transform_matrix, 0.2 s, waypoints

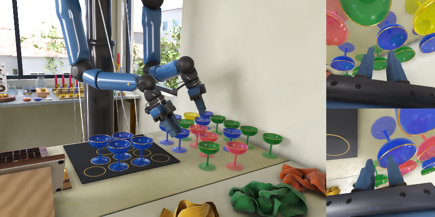R 529 62 742, 49 34 -80, -33 93 19, 28. L 453 270 792, 16 40 -90, -68 70 19, 28. Base. Camera 1281 -541 1070, -79 56 -24, 57 82 4
right matrix: -0.808 -0.328 0.490 0.529 -0.169 0.925 0.340 0.062 -0.564 0.191 -0.803 0.742; gripper: 0.028
left matrix: -0.712 -0.685 0.156 0.453 -0.589 0.703 0.400 0.270 -0.383 0.193 -0.903 0.792; gripper: 0.028
base: 0.000 0.000 0.000

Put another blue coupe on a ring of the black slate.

right matrix: -0.807 -0.327 0.491 0.529 -0.168 0.925 0.340 0.062 -0.566 0.192 -0.802 0.738; gripper: 0.000
